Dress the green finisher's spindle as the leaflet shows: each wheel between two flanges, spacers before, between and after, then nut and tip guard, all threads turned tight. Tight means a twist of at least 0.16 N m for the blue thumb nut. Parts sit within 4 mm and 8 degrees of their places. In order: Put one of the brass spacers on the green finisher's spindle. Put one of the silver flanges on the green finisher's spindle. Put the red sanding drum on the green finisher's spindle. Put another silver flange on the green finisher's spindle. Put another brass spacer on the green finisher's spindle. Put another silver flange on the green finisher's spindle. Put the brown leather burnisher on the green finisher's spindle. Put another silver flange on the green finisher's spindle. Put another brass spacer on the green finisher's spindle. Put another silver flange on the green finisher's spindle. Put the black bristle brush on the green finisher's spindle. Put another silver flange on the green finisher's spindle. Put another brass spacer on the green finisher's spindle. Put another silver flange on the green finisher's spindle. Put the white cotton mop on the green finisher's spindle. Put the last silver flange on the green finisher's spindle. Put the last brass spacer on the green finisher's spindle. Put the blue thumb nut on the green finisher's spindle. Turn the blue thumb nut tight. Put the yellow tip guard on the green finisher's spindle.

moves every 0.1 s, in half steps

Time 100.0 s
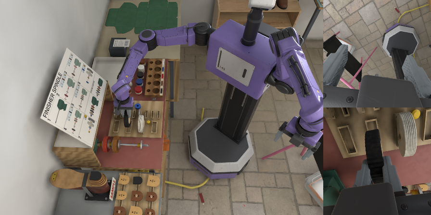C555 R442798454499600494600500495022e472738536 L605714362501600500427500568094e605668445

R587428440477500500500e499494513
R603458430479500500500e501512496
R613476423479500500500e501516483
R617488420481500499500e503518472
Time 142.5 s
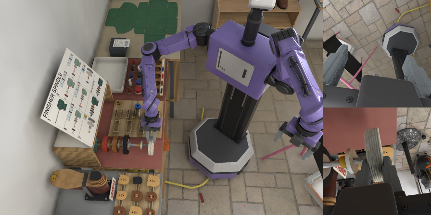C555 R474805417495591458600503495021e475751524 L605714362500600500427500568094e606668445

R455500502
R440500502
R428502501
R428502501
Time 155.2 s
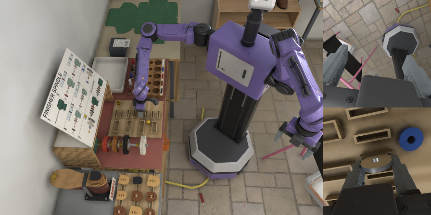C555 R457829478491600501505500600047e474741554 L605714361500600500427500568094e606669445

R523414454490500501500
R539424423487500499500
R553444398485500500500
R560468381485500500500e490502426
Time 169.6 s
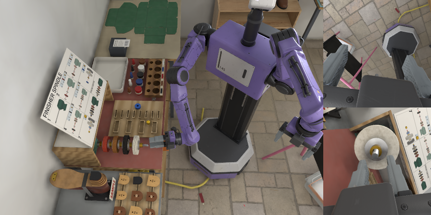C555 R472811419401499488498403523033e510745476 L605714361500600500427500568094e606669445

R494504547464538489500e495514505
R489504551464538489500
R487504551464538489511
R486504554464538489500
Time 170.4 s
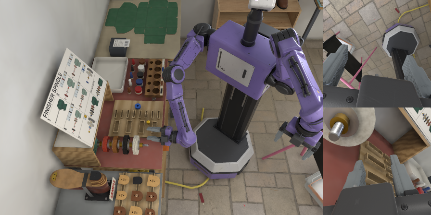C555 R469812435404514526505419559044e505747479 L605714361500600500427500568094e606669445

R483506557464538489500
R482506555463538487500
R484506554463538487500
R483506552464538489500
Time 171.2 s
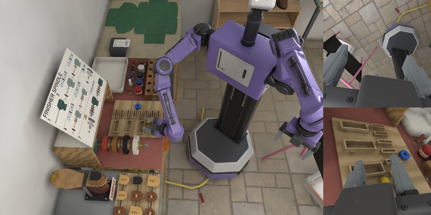C555 R464815452424540551526446580044e491745490 L605714361500600500427500568094e606669445

R485508552464538489500
R485508550464538489500
R485508550464538489500
R486508547464538489500
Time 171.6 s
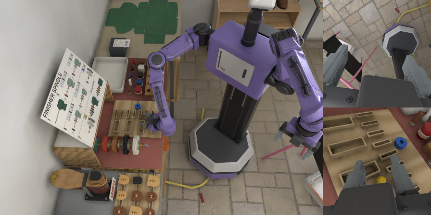C555 R462816460438555556540461583044e484746501 L605714361500600500427500568094e606668445

R486508547464538489500
R486508547464538489500
R486508547464538489500
R486506547464538489500
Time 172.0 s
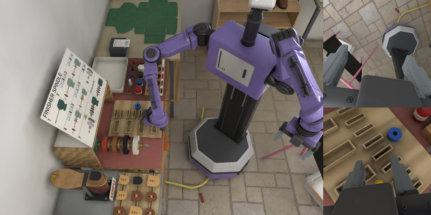C555 R460817467453570554555475580044e478749514 L605714361500600500427500568094e606668445

R486506546464538489500
R486506546464536489500
R485506544464536489500
R485506544464538489500
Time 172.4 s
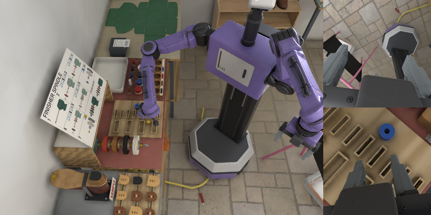C555 R458818474468582547569486571044e475752528 L605714361500600500427500568094e606668445

R485506542464538489500
R485506542464538489500e505526592
R485506542464538489500
R485504542464538489500
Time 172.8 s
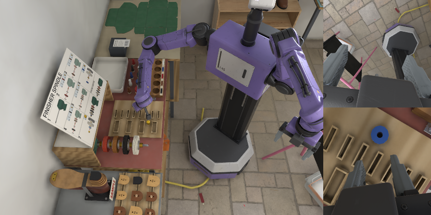C555 R455819481482592535582495557044e475756542 L605714361500600500427500568094e606669445

R485504542464538489500
R484502540464536489500
R484502540464536489500
R484502540464536489500
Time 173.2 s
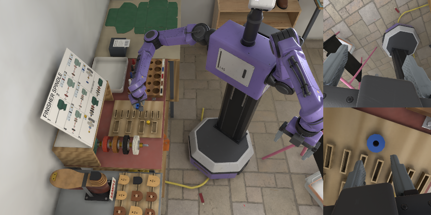C555 R453820487492598518592500540044e478757556 L605714362500600500427500568094e606669445

R484502538464536489500e518472580
R485502535466534489500e517460574
R489500526473528491500e512458557
Re508474535
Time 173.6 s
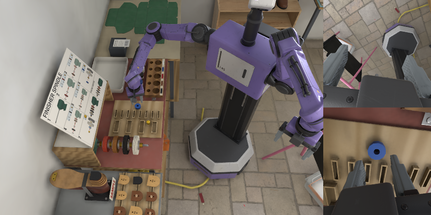C555 R451820492499600503597500524044e481752568 L605714362500600500427500568094e606668445

R498500507
hold
hold
hold
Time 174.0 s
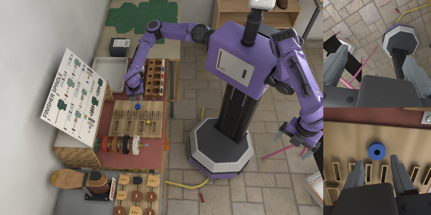C555 R451820493500600500598500521044e481751570 L605714361500600500427500568094e606669445

R501516502
R501532502
R500552500
R500562500
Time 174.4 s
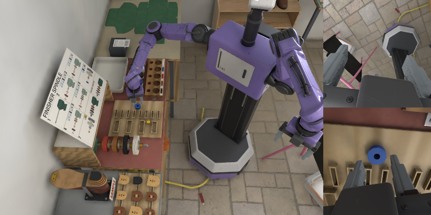C555 R451824493500600500598500521044e481752569 L605714362500600500427500568094e606669445

R500562500
R501556502
R500538500
R500520500
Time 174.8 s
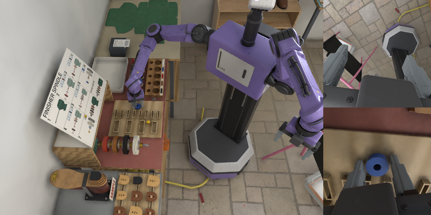C555 R451834493500600500598500521044e481755568 L605714362500600500427500568094e606669445

hold
R500502500500500500479
hold
hold
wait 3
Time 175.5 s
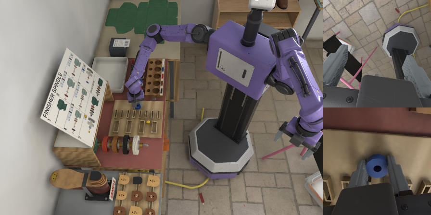C555 R450834493500600500598500521035e481755568 L605714362500600500427500568094e606669445

R500478500501500502500
R500452500499500504500
R496416501500500516500
R494392500502500529500
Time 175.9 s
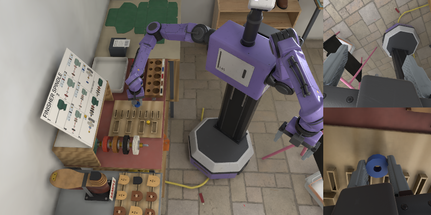C555 R450828493498600500598502521035e481753569 L605714361501600500427500568094e606669445

R493384496503500541500
R497386490502500545500e503470518
R504402478503500547500
R511418466501500548500
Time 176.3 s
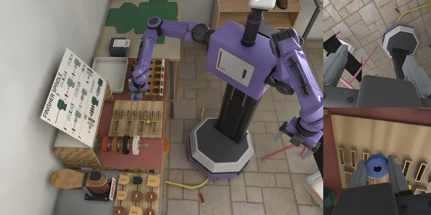C555 R450809491472596501594527521035e482747573 L605714362500600500427500568094e606669445

R521442448503500549500
R531462433501500549500
R543484417501500549500
R552500404501500549500
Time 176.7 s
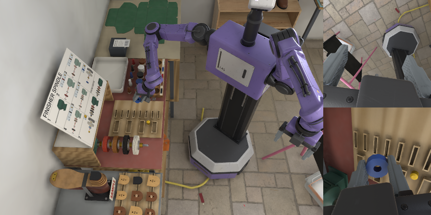C555 R454803483451587502585548522035e479751565 L605714362501600500427501568094e606669445

R560510396501500549500e482556370
R563516391501500549500e489550356
R564516389501500549500e498538343
R564518389500500552500
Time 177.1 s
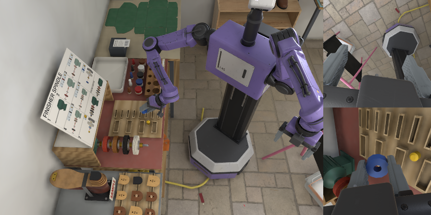C555 R464806464428569504568570523035e476759544 L605714362501600500427501568094e606669445

R566516388500500552500
R567516390500498552500
R567514390501498549500
R567514390501498549500
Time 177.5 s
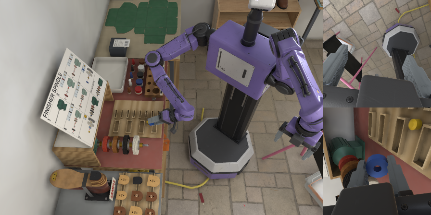C555 R474809447411546505546586524035e480758516 L605714361501600500427501568094e606669445

R564514389501498549500e592474325
R560512388501498549500e614476335
R549506385501498549500e631494358
R540500383501498548500
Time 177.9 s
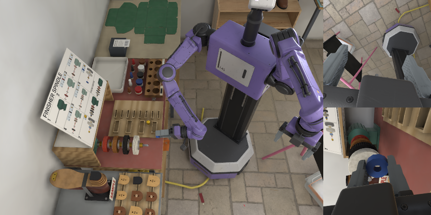C555 R482811429402519505520595525035e496755489 L605714361501600500427501568094e606669445

R526496391499498542500
R515496406500498535500
R506496438500498523500
R502500468
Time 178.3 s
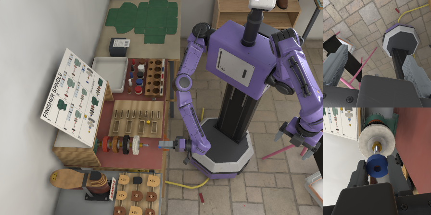C555 R485810415400500506502597525035e516763478 L605714361500600500427500568094e606669445

hold
R499504498
hold
hold
hold
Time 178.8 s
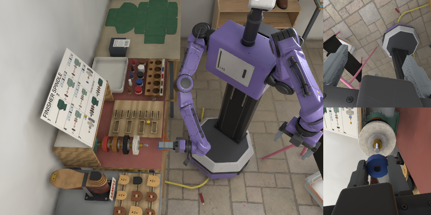C555 R485810414400500505501597525035e518764478 L605714361500600500427500568094e606669445

R473502501
R447500502
R424500504
R422500505502498499500
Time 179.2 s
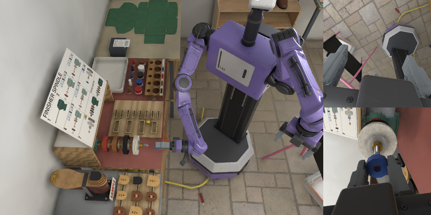C555 R481810414400500505501597526035e515765479 L605714361500600500427500568094e606669445

R431500505
R443500504
R455500502
R463500502
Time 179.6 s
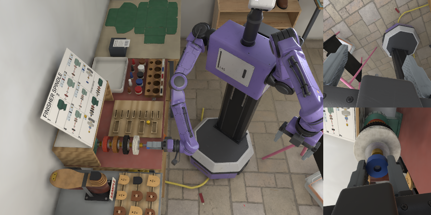C555 R470810415400500504501596526035e511765482 L605714361500600500427500568094e606669445

R475500501
hold
hold
hold
